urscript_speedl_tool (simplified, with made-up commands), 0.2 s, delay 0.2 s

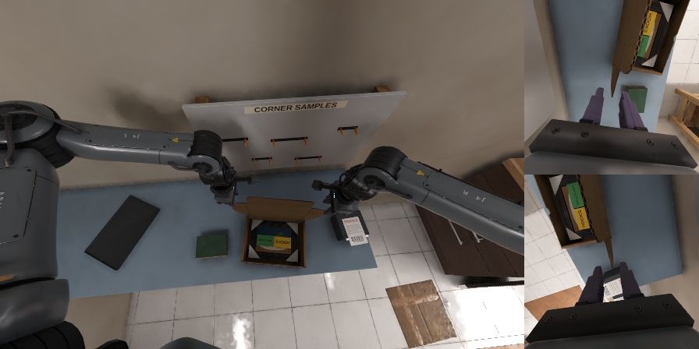R 231 636 195, -9 100 1, 9 0 100, 31. L -103 636 227, 9 100 -1, -9 0 -100, 30. Base. Head 15 63. Camera 915, 0 89 45, 100 0 0

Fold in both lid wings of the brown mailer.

right: speedl(in_tool([0.015, 0.005, 0.097, 0.00, 0.00, -0.02]), a=5)
right: rq_move(172)
left: speedl(in_tool([-0.013, 0.011, 0.094, 0.00, 0.02, -0.02]), a=5)
left: rq_move(174)
set_base([0.000, 0.000, 0.00])
set_head([0.00, 0.00])
